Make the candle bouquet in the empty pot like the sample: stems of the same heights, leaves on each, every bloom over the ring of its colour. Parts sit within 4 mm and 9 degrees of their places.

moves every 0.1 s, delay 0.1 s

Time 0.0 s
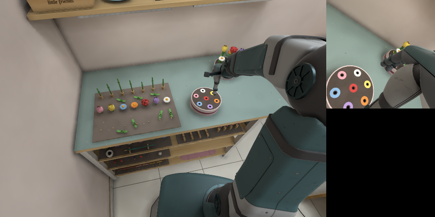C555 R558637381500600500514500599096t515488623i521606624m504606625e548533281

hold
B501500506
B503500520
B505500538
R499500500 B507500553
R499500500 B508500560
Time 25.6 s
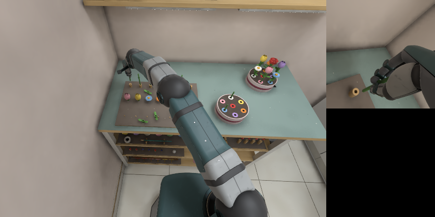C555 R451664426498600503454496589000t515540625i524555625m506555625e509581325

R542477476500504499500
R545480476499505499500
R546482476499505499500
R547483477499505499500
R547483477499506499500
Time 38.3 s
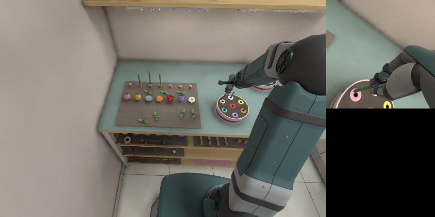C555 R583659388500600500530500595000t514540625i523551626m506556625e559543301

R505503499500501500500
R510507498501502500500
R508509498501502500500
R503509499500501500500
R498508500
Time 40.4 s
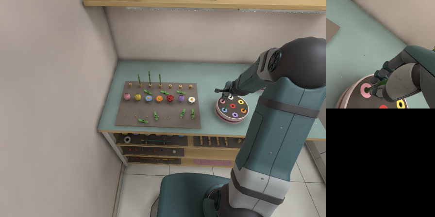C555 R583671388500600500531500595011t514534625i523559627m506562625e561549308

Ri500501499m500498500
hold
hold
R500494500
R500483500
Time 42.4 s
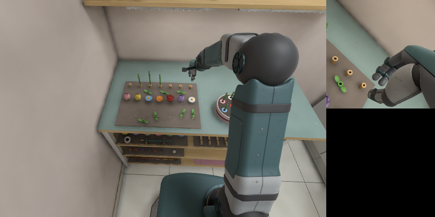C555 R532653410500600500494500600017t515531625i523563625m506562625e540550311

R450500520500492500500
R451500520500493500500
R451500520500493500500
R453501519501493500500
R457504518501494500500
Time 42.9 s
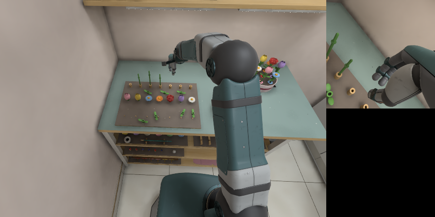C555 R506653422500600499479501598017t515531625i523563625m506562625e530559319

R467509513501496500500
R480516507500498501500
R491515503500499500500
R497508501
R499502500
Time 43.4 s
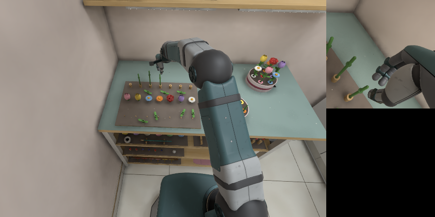C555 R494659427500600499474501596017t515531625i523563625m506562625e526567324

hold
hold
R500509500
R499519500
R499526501
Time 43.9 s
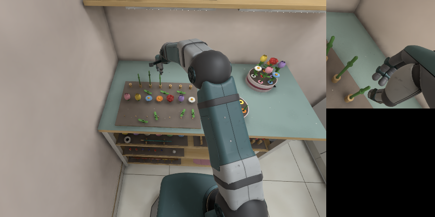C555 R494662427500600500474500596017t515531625i523563625m506562625e525569325

R500528501
R500526500
R500521500
R500512500
hold
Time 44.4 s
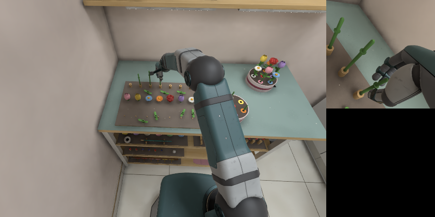C555 R493675427500600499474501596017t515531625i523563625m506562625e524575328

hold
Rt500506500i500495500m500495500
hold
Rt500506500i500494500
Rt500506500i500494500m500495500
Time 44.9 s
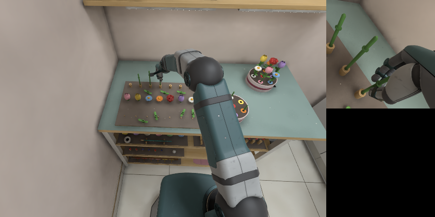C555 R494675427500600500474500596007t515536625i523558626m506558625e524575328

Rt500505500i500494500m500495500
Rt500505500i500494500m500495500
Rt500502500i500498500
Rt501504498i500498498m500500499
R500498500t501504498
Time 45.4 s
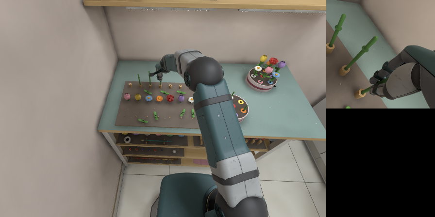C555 R494675427500600500474500596000t515539625i524553626m506554626e524575328

R500489500i500499499
R500478499
R502469497
R506464494500501500500
R513464486500502500500
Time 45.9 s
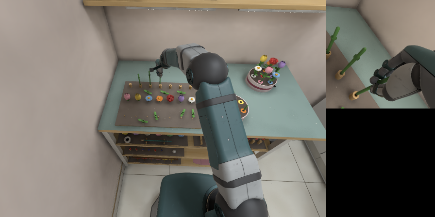C555 R495662426500600500474500597000t515541624i524554626m506555625e526567324

R520466477500502500500
R528471470500503500500
R533475466500504500500
R536479465499505500500
R538481465499505500500
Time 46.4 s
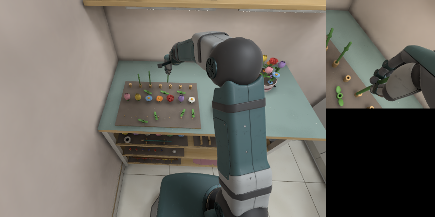C555 R509647410500600501480499598000t515541624i524554626m506555625e534548309

R540483465499506500500
R542485466499507500500
R544488467499507500500
R546490469499508499500
R547493470499509500500
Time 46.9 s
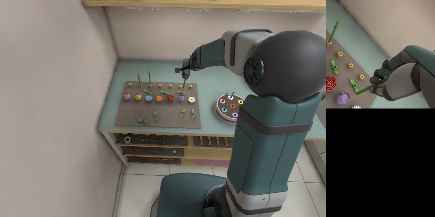C555 R531640392500600501493499600000t515541624i524554626m506555625e542537291

R549495471499510500500
R550498473499511500500
R551501475499511500500
R553504477500512499500
R554506478500512499500
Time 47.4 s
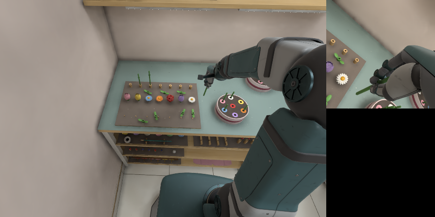C555 R556639378499600501514500599000t515541624i524554626m506555625e547533279

R555509480499513499500
R555512482499513500500
R555515483500513500500
R554517485500513499500
R548524487500511499500
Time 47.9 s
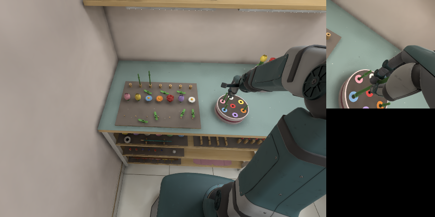C555 R583645368499600500536500593000t515541624i524554626m506555625e553533279

R540531490500509499500
R527531493500506499500
R514526496
R506515497
hold
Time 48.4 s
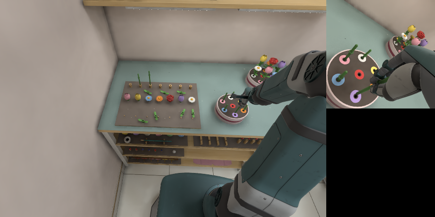C555 R594659365500600500545500589000t515541624i524554626m506555625e560537288

hold
R501500500
hold
hold
R502505501
R504510501500501500500
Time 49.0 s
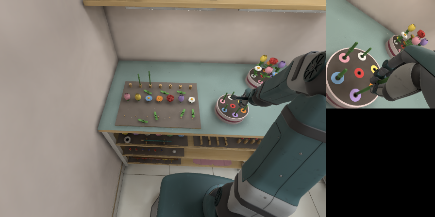C555 R595660365500600500545499589000t515541624i524554626m506555625e561538289

R503511501
R501510500
R498512499
R496515498500499500500
R497518499
